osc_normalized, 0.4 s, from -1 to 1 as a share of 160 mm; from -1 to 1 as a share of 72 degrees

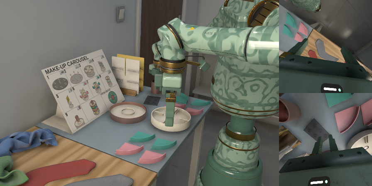R 369 -292 869, -2 1 -100, -79 62 2, 22. L 328 401 1082, -1 -1 -100, 0 100 -1, 110. Base. Camera 353 1115 1440, 8 -91 -40, -99 -10 3

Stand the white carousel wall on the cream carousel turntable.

[0.196, -0.026, 0.274, 0.000, 0.000, -0.177, 0.54, 0.000, 0.000, 0.000, 0.000, 0.000, 0.000, -1.00, 0.000, 0.000, 0.000]
